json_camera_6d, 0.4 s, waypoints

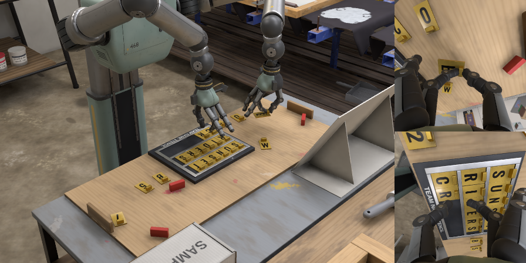R 34 -20 1804, 8 89 46, 65 30 -70, 27, tips 0 -24 145, 23 100 131, 0 21 146, -23 102 129. L 255 -81 1880, -2 86 51, 98 -8 17, 3, tips 0 12 144, 23 -79 144, 0 -8 145, -23 -84 143. Base. Camera 987, -3 -86 -51
{"right": {"position": [0.034, -0.020, 1.804], "rotation": [0.754, -0.352, 0.555, 0.652, 0.302, -0.695], "gripper": 0.027, "thumb": [0.000, -0.024, 0.145], "index": [0.023, 0.100, 0.131], "middle": [0.000, 0.021, 0.146], "ring": [-0.023, 0.102, 0.129]}, "left": {"position": [0.255, -0.081, 1.880], "rotation": [-0.183, -0.503, 0.845, 0.983, -0.080, 0.165], "gripper": 0.003, "thumb": [0.000, 0.012, 0.144], "index": [0.023, -0.079, 0.144], "middle": [0.000, -0.008, 0.145], "ring": [-0.023, -0.084, 0.143]}, "base": [0.000, 0.000, 0.000]}

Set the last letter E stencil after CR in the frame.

{"right": {"position": [0.048, 0.022, 1.701], "rotation": [0.937, -0.201, 0.285, 0.346, 0.441, -0.828], "gripper": 0.026, "thumb": [0.000, -0.023, 0.145], "index": [0.023, 0.103, 0.129], "middle": [0.000, 0.021, 0.147], "ring": [-0.023, 0.102, 0.129]}, "left": {"position": [0.134, -0.049, 1.833], "rotation": [0.312, -0.500, 0.808, 0.950, 0.170, -0.262], "gripper": 0.000, "thumb": [0.000, -0.006, 0.135], "index": [0.023, -0.078, 0.145], "middle": [0.000, 0.019, 0.129], "ring": [-0.023, -0.089, 0.140]}, "base": [0.000, 0.000, 0.000]}
